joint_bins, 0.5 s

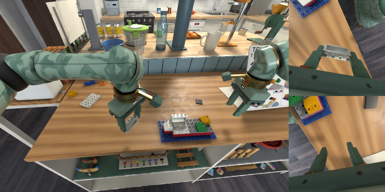R joints 98 47 -75 88 -138 124 83, 581 -286 91, -1 1 -100, 100 8 0, 48. L joints 109 33 -87 119 133 -115 7, 439 103 102, 0 1 -100, -89 45 1, 63. Torso joints 197. Base. Head 10 42. Camera 214 14 435, 73 13 -67, 17 -98 0

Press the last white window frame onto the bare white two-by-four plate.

128 128 128 128 128 128 128 112 115 44 147 53 129 97 31 122 128 128 128 128 128 128
